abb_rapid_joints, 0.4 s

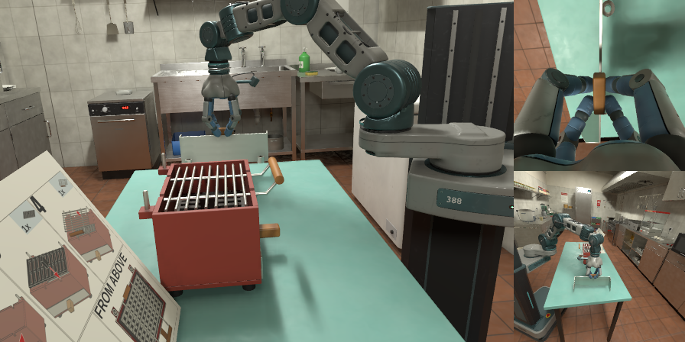R joints 79 25 39 70 0 71 -84, -22 -626 140, 0 0 -100, 94 -35 0, 20, tips 0 -20 156, 20 0 156, 0 19 157, -20 0 157. Torso joints 570. Base. Camera 1006 -55 400, -86 -39 -31, -40 91 -4
MoveAbsJ [78.7,25.0,39.1,70.1,0.5,70.6,-83.6], vmax, fine, tool0;
g_MoveTo 20.4;
Set_thumb [0.0,-19.9,155.7];
Set_index [19.7,0.0,156.3];
Set_middle [0.0,19.5,156.8];
Set_ring [-20.1,0.0,156.5];
Set_torso [570.2];
Set_base [0.0,0.0,0.0];

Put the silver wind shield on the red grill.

MoveAbsJ [69.8,27.9,29.5,77.1,0.3,72.9,-63.8], vmax, fine, tool0;
g_MoveTo 5.9;
Set_thumb [0.0,3.7,141.0];
Set_index [-16.0,0.0,130.4];
Set_middle [0.0,-17.3,129.1];
Set_ring [16.5,0.0,128.9];
